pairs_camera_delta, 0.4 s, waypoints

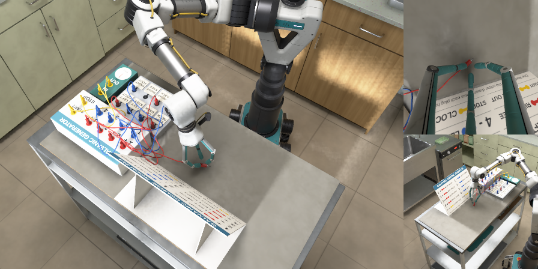R 2 94 1252, 23 60 77, 22 74 -64, 22, tips 0 -18 199, 15 9 200, -15 9 200. Base. Camera 1157, 1 -55 -84

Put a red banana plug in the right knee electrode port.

position x=-1 y=+11 z=+29 rotation rx=+0.4 ry=-4.3 rz=-7.0 grip=+1 thumb thumb_x=+0 thumb_y=+0 thumb_z=+1 index index_x=+0 index_y=+0 index_z=+0 middle middle_x=-1 middle_y=-1 middle_z=+0 | base forward=+0 left=+0 turn_left=+0.0
